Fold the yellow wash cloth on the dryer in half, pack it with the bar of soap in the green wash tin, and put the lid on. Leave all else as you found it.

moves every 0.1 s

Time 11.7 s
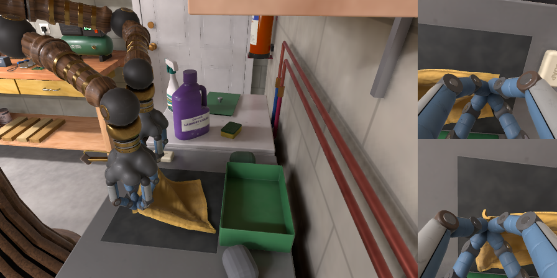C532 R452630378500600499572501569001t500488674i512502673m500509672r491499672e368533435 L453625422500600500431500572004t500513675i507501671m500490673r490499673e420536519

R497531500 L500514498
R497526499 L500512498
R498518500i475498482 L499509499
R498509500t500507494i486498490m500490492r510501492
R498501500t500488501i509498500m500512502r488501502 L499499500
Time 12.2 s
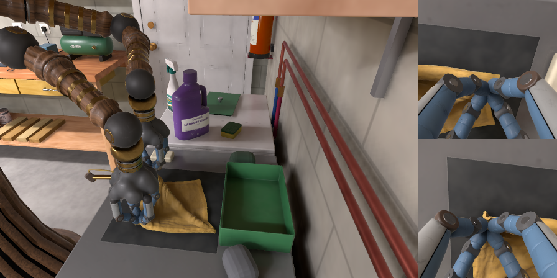C532 R452642378500600500572500569001t500488674i513502673m500509672r491498672e369539433 L453631421500600500431500572004t500513675i507502671m500490673r490499673e419539518

R499497500t500476504i525498505m500529507r471502507
R499497499t500476505i529499506m499532508r470502508 L499497499
R499497499t500482503i521500505m500522505 L499497499
R499496499t500493501i509500502r491500502 L499496499
R500490497e503500497 L499494500
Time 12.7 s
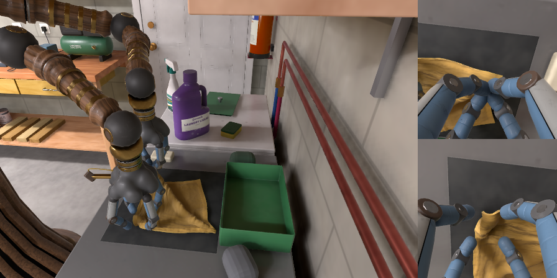C532 R452641378500600500572500569059t500460679i540500679m500539679r461500679e369538433 L454630421500600500431500572004t500513675i507502671m500490673r490499673e420539518

R502482495e504496497 L499491500e502493499
R505475494 L499487499
R507471493500498498500 L499483499
R511477495500494495500 L499482499
R516485500501491493500 L500482499
